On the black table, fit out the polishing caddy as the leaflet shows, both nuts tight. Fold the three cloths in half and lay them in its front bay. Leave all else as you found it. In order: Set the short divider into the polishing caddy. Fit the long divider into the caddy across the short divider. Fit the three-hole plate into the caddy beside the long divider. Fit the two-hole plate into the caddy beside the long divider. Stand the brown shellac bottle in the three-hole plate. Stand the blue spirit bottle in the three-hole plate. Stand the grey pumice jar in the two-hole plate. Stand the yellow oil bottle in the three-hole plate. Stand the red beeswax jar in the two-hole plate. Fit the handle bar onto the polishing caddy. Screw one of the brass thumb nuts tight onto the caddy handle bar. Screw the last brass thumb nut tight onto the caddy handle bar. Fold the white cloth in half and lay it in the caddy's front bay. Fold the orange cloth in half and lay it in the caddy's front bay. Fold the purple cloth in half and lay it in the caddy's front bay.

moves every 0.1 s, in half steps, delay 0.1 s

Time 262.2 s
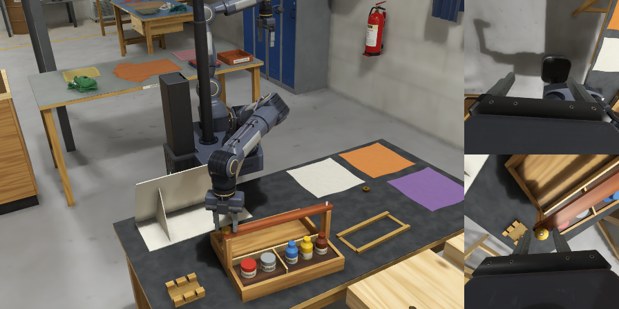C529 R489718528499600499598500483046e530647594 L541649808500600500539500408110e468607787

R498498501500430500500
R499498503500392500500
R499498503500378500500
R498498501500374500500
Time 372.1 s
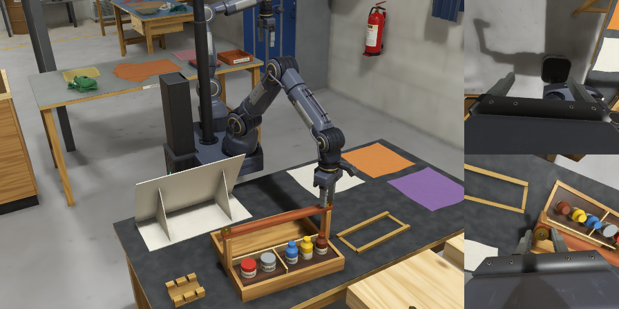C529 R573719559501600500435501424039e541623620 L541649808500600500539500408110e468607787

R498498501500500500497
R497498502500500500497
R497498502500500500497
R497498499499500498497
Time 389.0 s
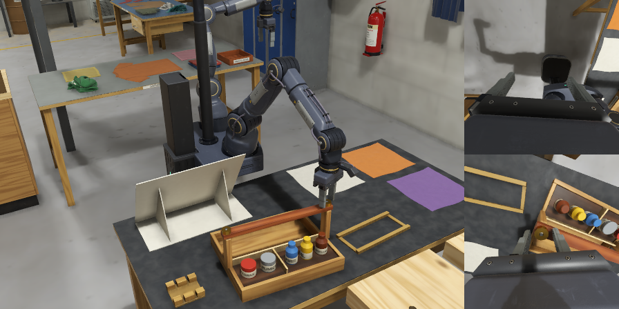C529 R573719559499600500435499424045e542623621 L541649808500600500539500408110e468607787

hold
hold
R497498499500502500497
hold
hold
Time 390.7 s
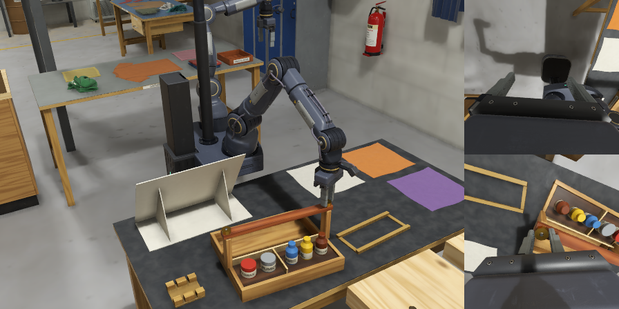C529 R573719559499600500435499424029e542623621 L542649808500600500539500408110e468607787

R497498502500500500497
R497498502500500500497
R497498502500500500497
R497498502500500500497
hold
R497498502502500499497
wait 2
R497498502500504500500
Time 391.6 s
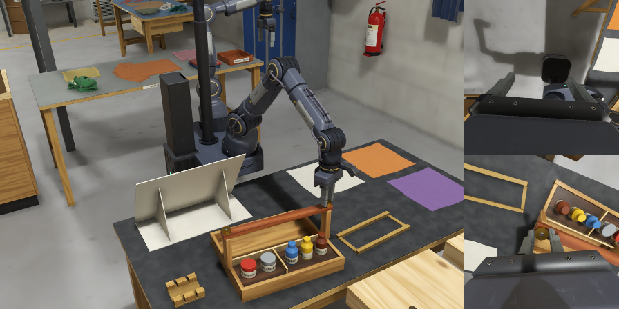C529 R573719559500600500435500424029e542623621 L542649808500600500539500408110e468607787

R497498502500516500500
R498498501500528500500
R497498499500534500500
R499500498500534500500
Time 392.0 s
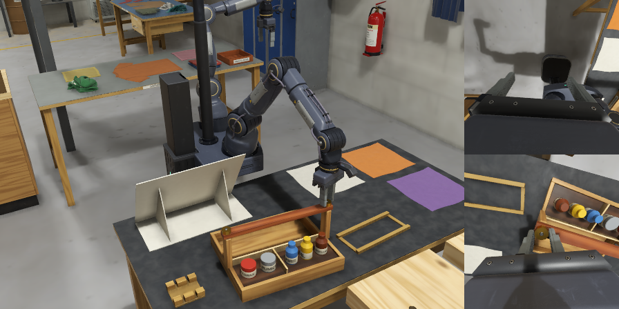C529 R573719559499600500426499433030e542623621 L541649808500600500539500408110e468607787

R497500499500534500500
R498498501500532500500
R498498501500532500500
R498498501500532500500
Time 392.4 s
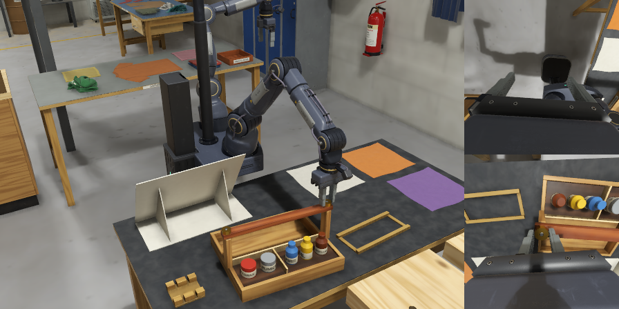C529 R573719559499600500411499455029e543624621 L541649808500600500539500408110e468607787

R498498501500532500500
R498498501497532499500
R498498501497532499497
R497498502500530500497
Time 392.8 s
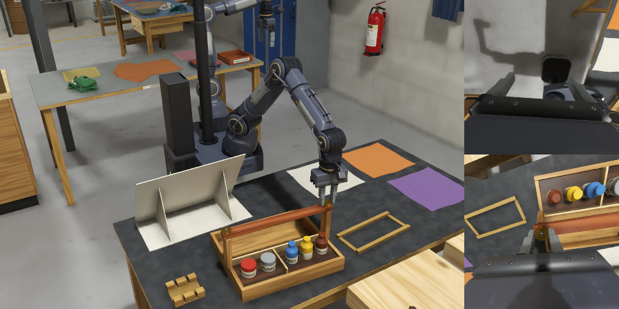C529 R573719559499600500403499477028e544623622 L541649808500600500539500408110e468607787

R498498501500532500500
R497498499500534500500
R497498499500532500500
R497498502500532500500
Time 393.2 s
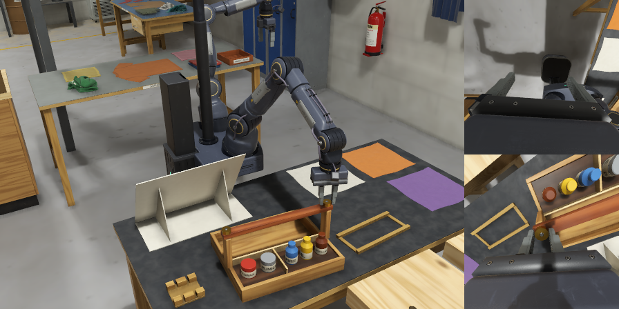C529 R573719559499600500400499497030e545624623 L542649808500600500539500408110e468607787

R497498502500532500506
R498498501500528500500
R497498499500516500500
hold
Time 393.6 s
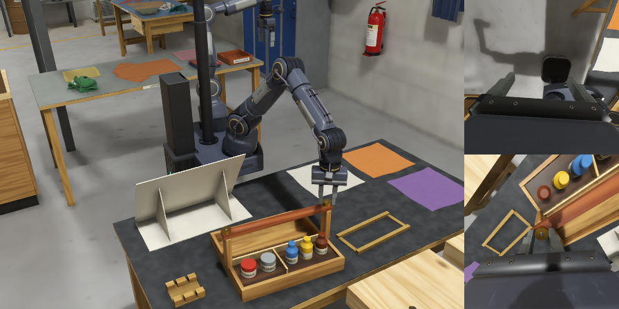C529 R573719559499600500401499517030e546624623 L541649808500600500539500408110e468607787

hold
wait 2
R498498501499514498500
R498498501499544498500
R498500501500568500500
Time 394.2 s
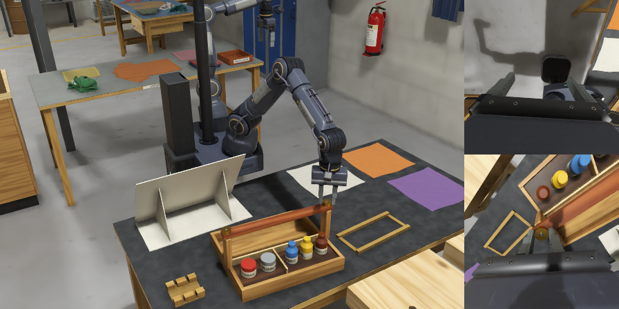C529 R573719559499600500402499521030e546624623 L542649808500600500539500408110e468607787

R498500501500580500500
R498500501500582500500
R498498501500582500500
R498498501500582500500
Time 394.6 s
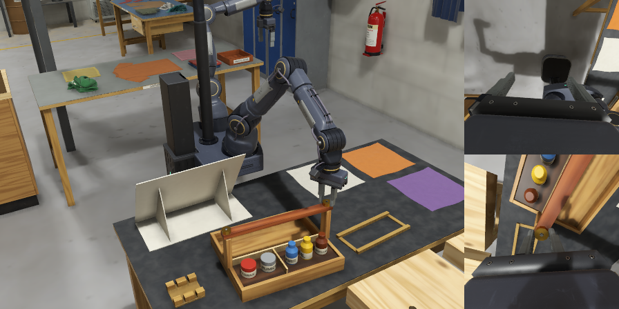C529 R573719559500600500432499573030e549625625 L541649808500600500539500408110e468607787

R497498502498582501500
R498498501498584501500
R497498502500582500500
R497500502499580498506
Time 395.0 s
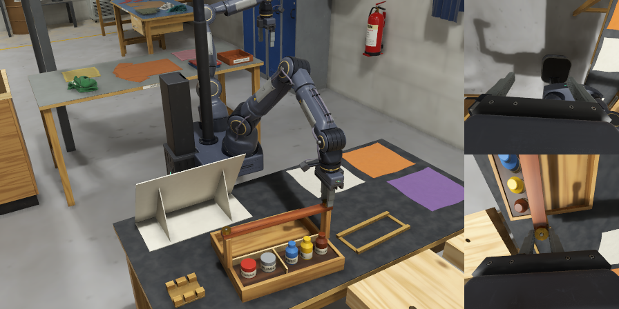C529 R573719559499600500478500598028e552626626 L542649808500600500539500408110e468607787

R496500500499584498506
R496498500500582500506
R498498501500580500500
R498498501497580499500
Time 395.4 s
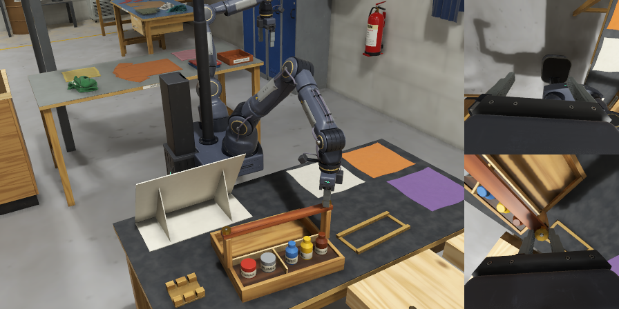C529 R572719559499600500543500590029e556628628 L542649808500600500539500408110e468607787

R498498501497580499506
R497498502500580500506
R497498499500558500506
hold
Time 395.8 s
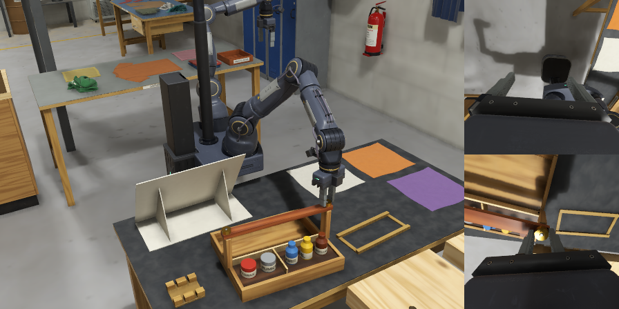C529 R573719559500600500584500554030e559629630 L542649808500600500539500408110e468607787

hold
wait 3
R498498501500500500516
hold
hold
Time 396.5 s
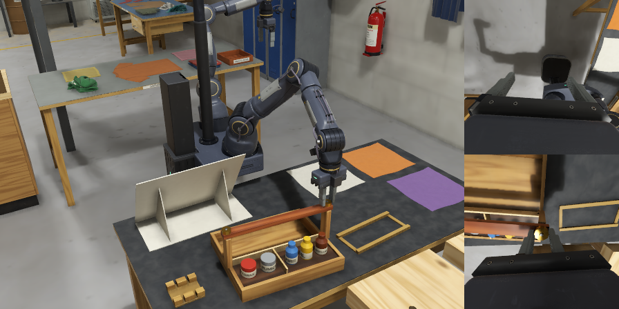C529 R573719559499600500587501549030e560630630 L542649808500600500539500408110e468607787

hold
hold
hold
R496498500
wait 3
R498498501500482500500
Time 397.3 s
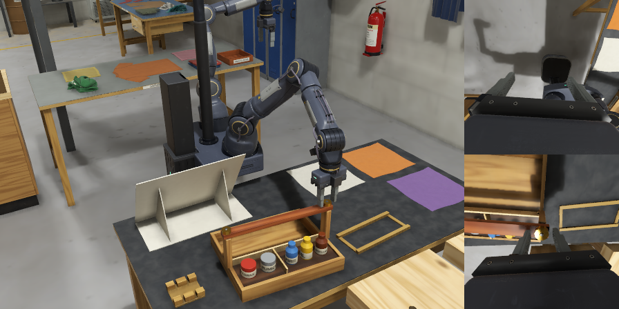C529 R573719559499600500587501549045e560630630 L542649808500600500539500408110e468607787

R498498501500436500500
R497498499500396500500
R496498500502378499500
R496498500502376499500
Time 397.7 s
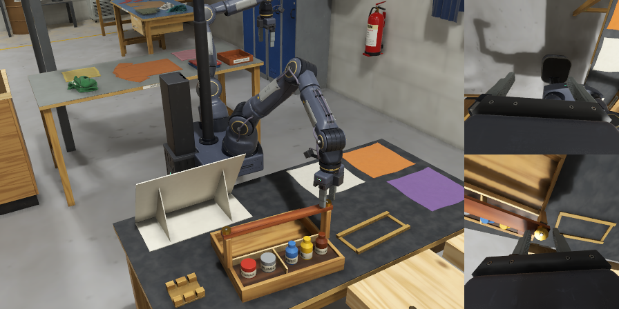C529 R573719559499600500551501586045e555627628 L542649808500600500539500408110e468607787

R498498501500376500500
R498498501500376500500
R498498501500378500500
R498498501500378500500
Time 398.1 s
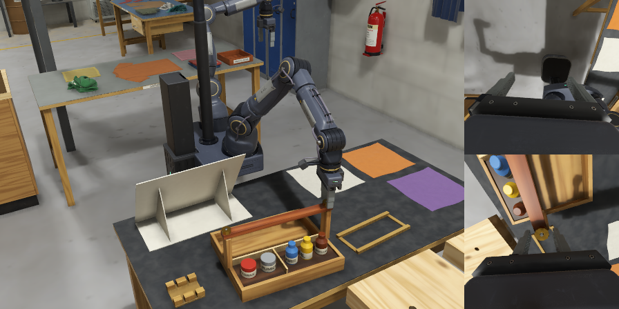C529 R573719559499600500464500593045e550625625 L542649808500600500539500408110e468607787

R497498502501376502500
R497498502501376502500
R497498499502376499500
R497498499502376499500
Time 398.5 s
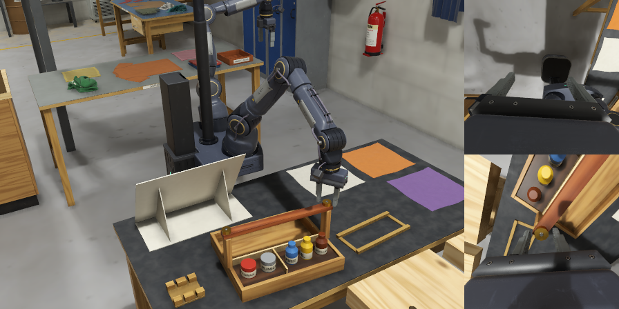C529 R573719559499600500409499541045e547624624 L542649808500600500539500408110e468607787

R498498501500378500500
R498498501500394500500
R497498502500442500500
R497498502500480500500
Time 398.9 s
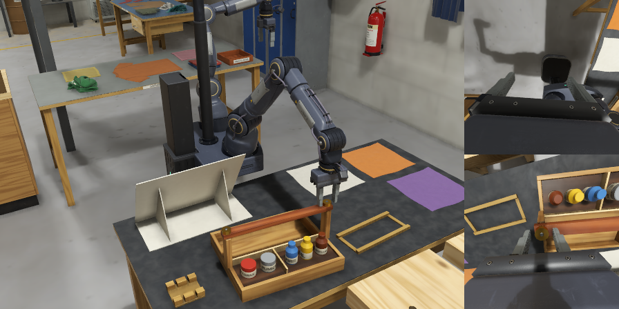C529 R573719559499600500409499459045e543623622 L541649808500600500539500408110e468607787

R498498501
hold
hold
R497498499500500500497
hold
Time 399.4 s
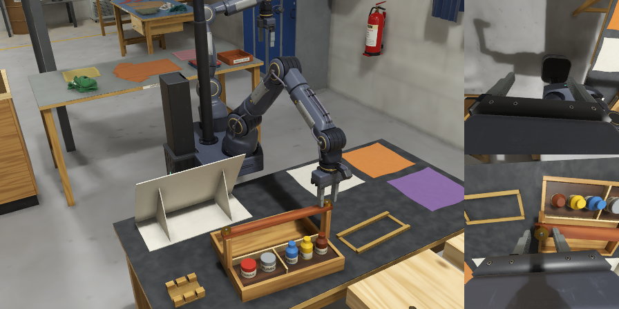C529 R573719559499600500413499451045e543623622 L542649808500600500539500408110e468607787

hold
R497498502500500500497
hold
R498498501500500500497
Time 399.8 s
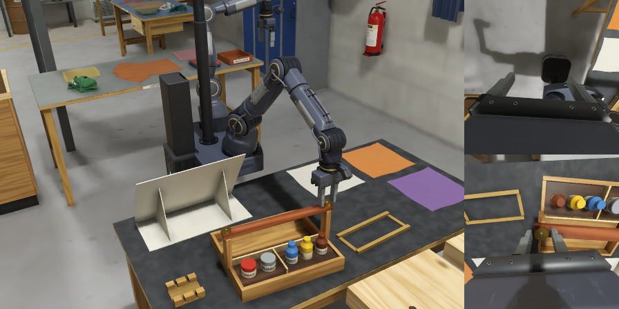C529 R573719559499600500413499450039e543623622 L541649808500600500539500408110e468607787

hold
R498498501500500500497
hold
R496498500500500500497
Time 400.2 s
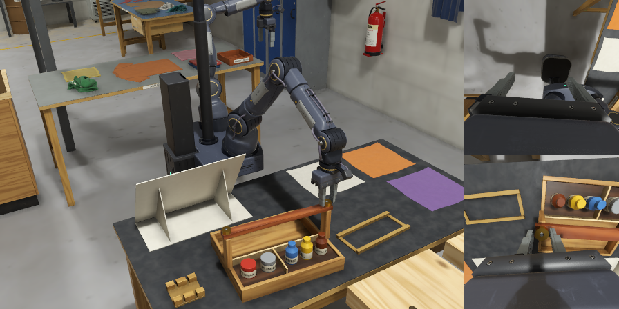C529 R573719559499600500413499450033e543623622 L542649808500600500539500408110e468607787

hold
R498498501500500500497
hold
R498498501500500500497
R497498499500500500497
R497498499500500500497
hold
R498498501499500498497
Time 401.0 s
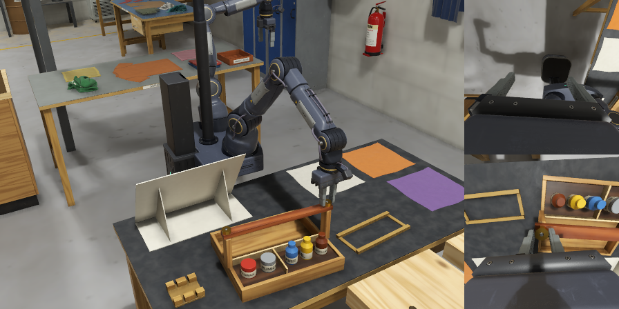C529 R573719559499600500413499450029e543624621 L541649808500600500539500408110e468607787

hold
hold
R498498501500512500500
R497498499500544500500
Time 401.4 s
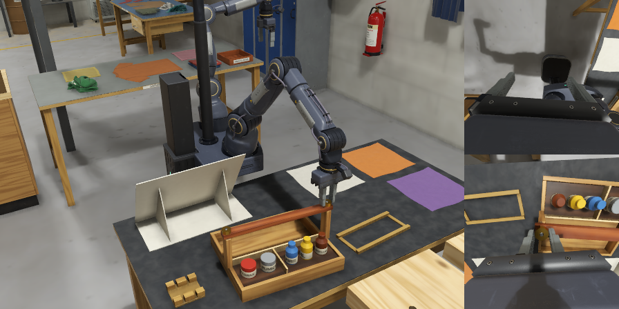C529 R573719559499600500412499453029e543623622 L541649808500600500539500408110e468607787

R497498502500570500500
R497500502500582500497
R497500502500582500497
R497498499500582500500
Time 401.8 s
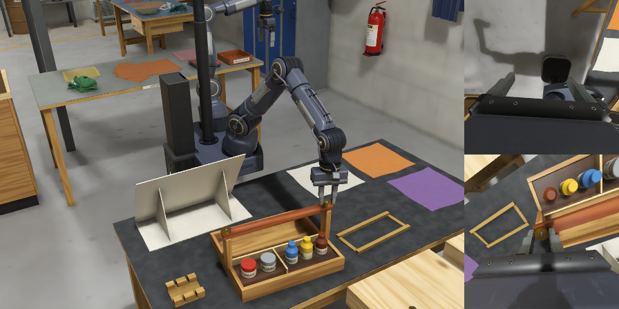C529 R573719559499600500400499498030e545624622 L541649808500600500539500408110e468607787

R497498499500582500500
R498498501498582501500
R497498502498584501500
R498500501500582500500
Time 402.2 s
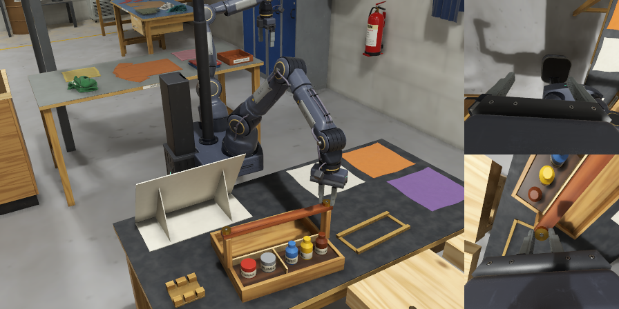C529 R573719559499600500417499555028e548625624 L541649808500600500539500408110e468607787

R498498501500494500500
hold
hold
hold
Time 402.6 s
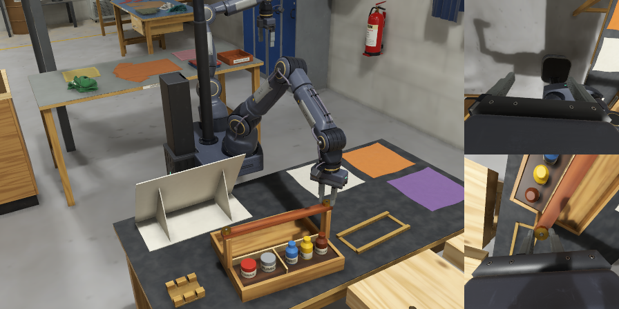C529 R573719559499600500419499559028e548625624 L541649808500600500539500408110e468607787

hold
R498498501500500500516
hold
hold
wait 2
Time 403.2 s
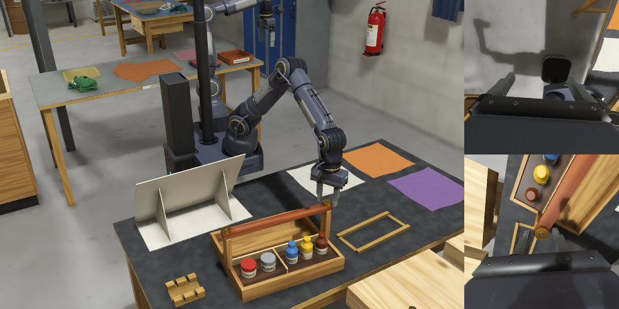C529 R573719559499600500419499559044e548625624 L542649808500600500539500408110e468607787

hold
R496498500500482500500
R496498500500440500500
R496498500500404500500
R497498499502388499500
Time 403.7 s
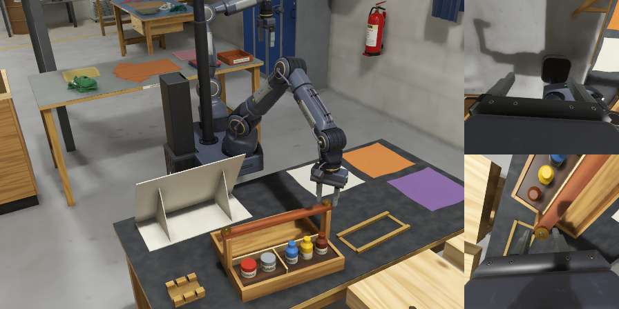C529 R573719559499600500410499543044e547624624 L542649808500600500539500408110e468607787

R498498501500384500500
R498498501500404500500
R498498501500444500500
hold
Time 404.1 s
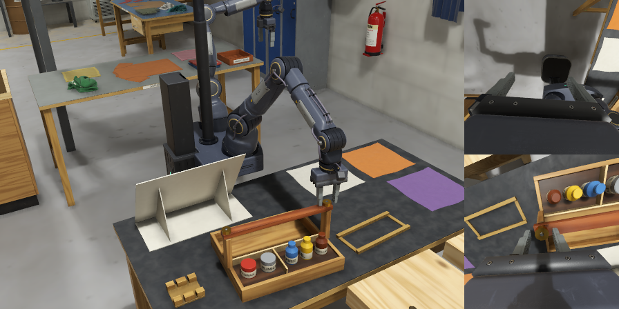C529 R573719559499600500407499462044e544623622 L541649808500600500539500408110e468607787

R497498502500498500500
R497498502
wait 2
R498498501500500500497
hold
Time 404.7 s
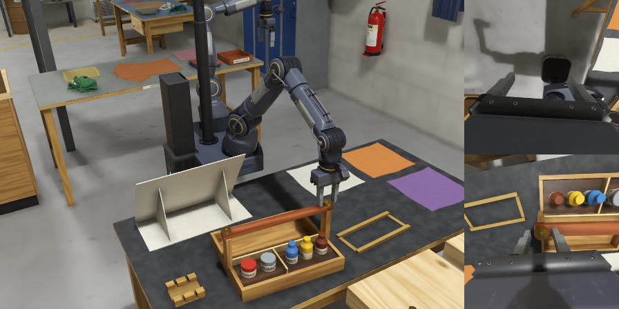C529 R572719559499600500409499459044e544623622 L541649808500600500539500408110e468607787

hold
R497500499500500500497
hold
R498498501500500500497
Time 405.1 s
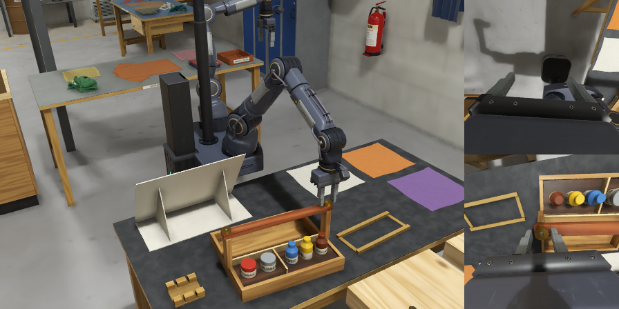C529 R573719559499600500409499459038e544624622 L541649808500600500539500408110e468607787

hold
R497498502500500500497
R496498500
R497498499499500498497
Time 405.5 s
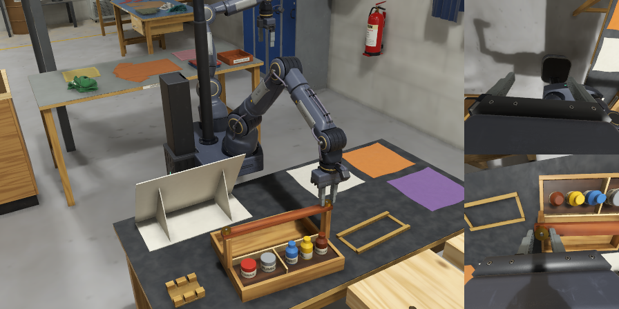C529 R573719559499600500409499459032e544623622 L541649808500600500539500408110e468607787

hold
R496498500500500500497
R497498502
R497498502500500500497
R497498502500500500497
R497498502500500500497
R497498502500500500497
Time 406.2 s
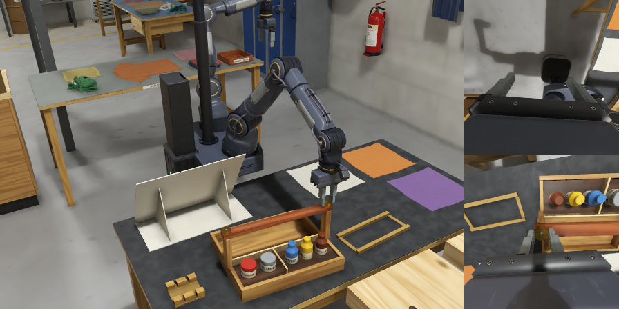C529 R573719559499600499409499459029e544623622 L542649808500600500539500408110e468607787

hold
hold
R496498500500500500497
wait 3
R498498501500504500500
R498498501500512500500
R498498501500518500500
R497498499500522500497
R497498499500522500497
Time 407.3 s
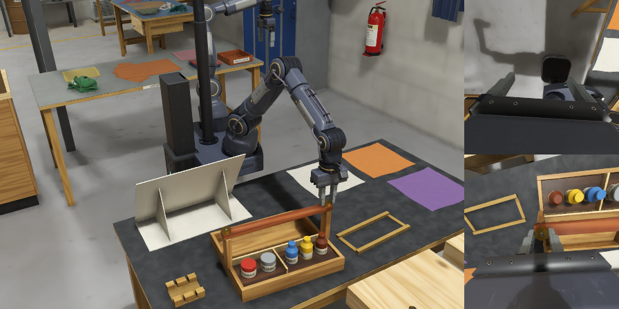C529 R573719559499600500406499467028e544623622 L541649808500600500539500408110e468607787

R496498500500522500497
R497498502500522500497
R497498502500524500500
R497498499500524500500
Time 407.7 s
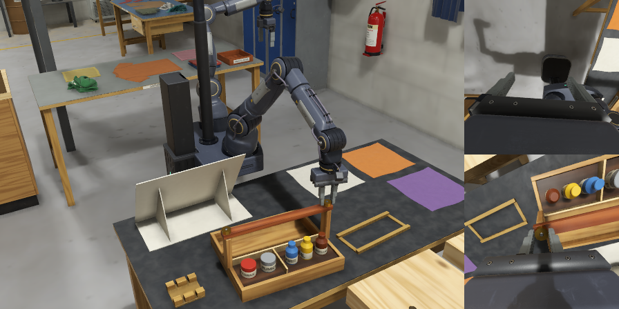C529 R573719559499600500401499483029e545624622 L542649808500600500539500408110e468607787

R497498499500524500500
R497498499500524500500
R497498502499524498500
R497498502499524498506
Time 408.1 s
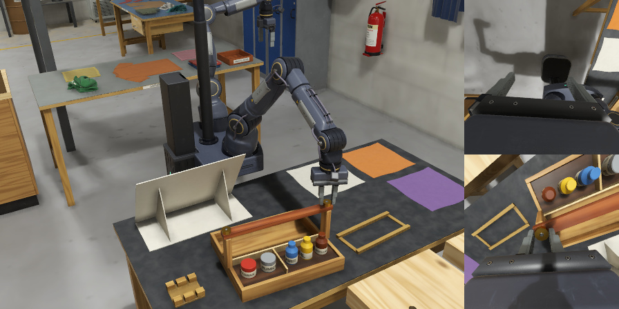C529 R573719559499600500400499500030e546624623 L542649808500600500539500408110e468607787

R498498501500498500500
R497498499
hold
hold
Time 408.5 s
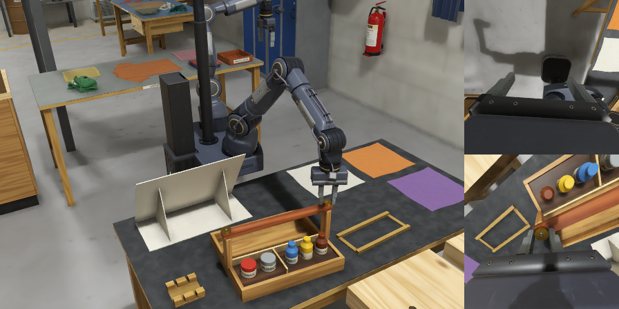C529 R573719559499600500400499502030e546624623 L542649808500600500539500408110e468607787

hold
R498498501500500500516
hold
hold
